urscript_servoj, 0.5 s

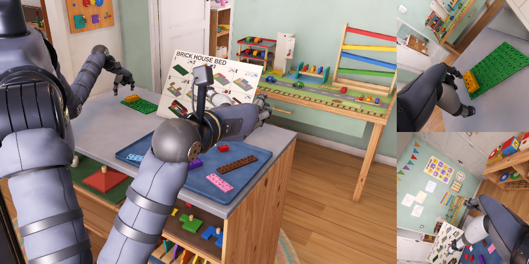R joints 0 38 30 141 73 -60 95, 443 -242 1174, 40 92 3, 90 -39 -19, 96, tips 15 -12 123, 21 106 124, 4 106 125, -13 107 122, -28 104 102. L joints 13 33 52 82 24 -81 -30, 402 699 850, -4 10 -99, -92 -40 0, 52, tips 15 -1 124, 15 -92 126, 7 -44 74, -10 -40 66, -21 -39 59. Torso joints 681. Base. Camera 123 -782 1421, 36 80 -47, 92 -40 2
servoj([0.0076, 0.6590, 0.5301, 2.4637, 1.2704, -1.0493, 1.6569]) # right
rq_move(0) # right
set_thumb([0.015, -0.012, 0.123]) # right
set_index([0.021, 0.106, 0.124]) # right
set_middle([0.004, 0.106, 0.125]) # right
set_ring([-0.013, 0.107, 0.122]) # right
set_little([-0.028, 0.104, 0.102]) # right
servoj([0.2233, 0.5834, 0.9004, 1.4399, 0.4164, -1.4217, -0.5269]) # left
rq_move(117) # left
set_thumb([0.015, -0.001, 0.124]) # left
set_index([0.015, -0.092, 0.126]) # left
set_middle([0.007, -0.044, 0.074]) # left
set_ring([-0.010, -0.040, 0.066]) # left
set_little([-0.021, -0.039, 0.059]) # left
set_torso([0.681])
set_base([0.000, 0.000, 0.0000])

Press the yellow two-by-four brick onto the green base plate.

servoj([0.0178, 0.6622, 0.5121, 2.4648, 1.2537, -1.0492, 1.6688]) # right
servoj([0.1897, 0.5245, 0.8975, 1.4023, 0.4091, -1.3251, -0.5464]) # left
set_thumb([0.015, 0.000, 0.124]) # left
set_index([0.015, -0.092, 0.125]) # left
set_ring([-0.010, -0.041, 0.066]) # left
set_base([0.000, 0.000, 0.0001])
